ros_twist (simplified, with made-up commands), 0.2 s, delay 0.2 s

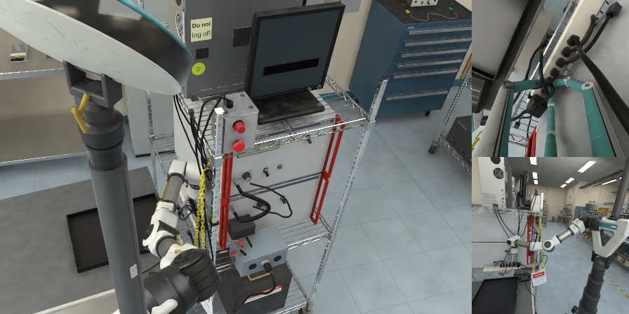R 531 -653 91, 12 -11 -99, -38 -92 6, 6, tips 0 -13 200, 8 5 199, -4 4 198. Base. Camera -455 211 1608, 50 -55 -67, -70 -71 6

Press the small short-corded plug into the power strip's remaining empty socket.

twist: {linear: {x: -0.002, y: 0.000, z: -0.016}, angular: {x: 0.01, y: 0.01, z: 0.00}}
gripper: {position: 0.000}
thumb: {thumb_x: 0.000, thumb_y: 0.000, thumb_z: 0.000}
index: {index_x: 0.000, index_y: 0.000, index_z: 0.000}
middle: {middle_x: 0.000, middle_y: 0.000, middle_z: 0.000}
cmd_vel: {linear: {x: 0.000, y: 0.000}, angular: {z: 0.00}}
